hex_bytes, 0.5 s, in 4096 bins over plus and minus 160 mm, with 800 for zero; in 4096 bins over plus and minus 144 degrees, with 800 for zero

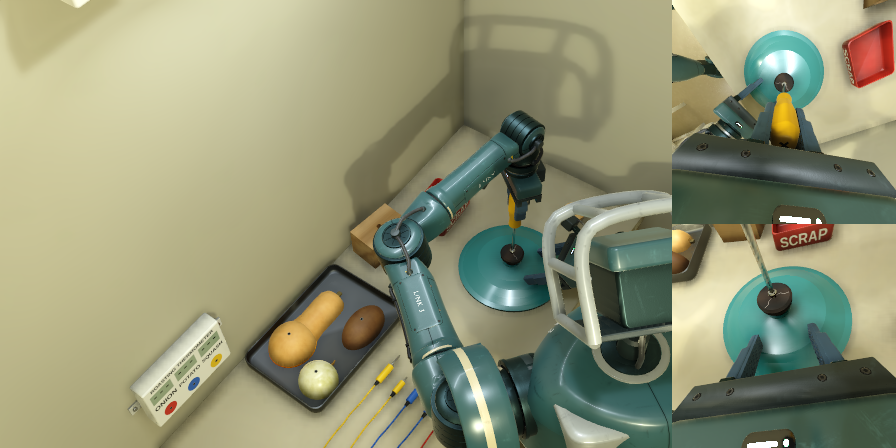R 241 1514 1042, -66 66 37, 49 1 87, 64. L 194 1351 1068, 0 100 0, -22 0 98, 27. Base. Camera 1552, -9 78 61, 99 11 0

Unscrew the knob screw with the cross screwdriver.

80080080080080080069E7FF8177FE7FF8034D4FFF800800800
